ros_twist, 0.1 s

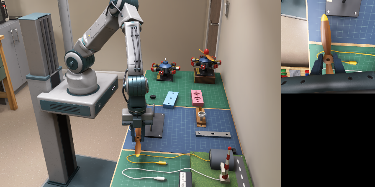R 440 -314 880, 0 0 -100, 96 27 0, 25. Base. Camera 693 -1147 1530, -24 85 -47, 96 27 -1

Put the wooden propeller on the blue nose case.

twist: {linear: {x: -0.013, y: 0.206, z: 0.101}, angular: {x: -0.01, y: -0.02, z: -0.05}}
gripper: {position: 0.000}
cmd_vel: {linear: {x: 0.000, y: 0.000}, angular: {z: 0.00}}
